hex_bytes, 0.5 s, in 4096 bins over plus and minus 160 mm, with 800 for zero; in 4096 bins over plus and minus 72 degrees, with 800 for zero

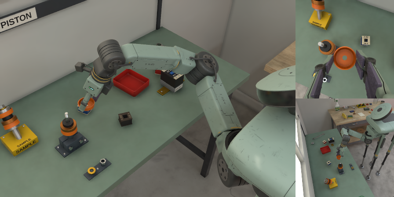R -171 792 818, -37 92 16, 40 0 92, 55. Base. Camera 978, 3 69 73, 100 -4 0

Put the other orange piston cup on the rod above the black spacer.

9F04F87CA8118087D794C800800800
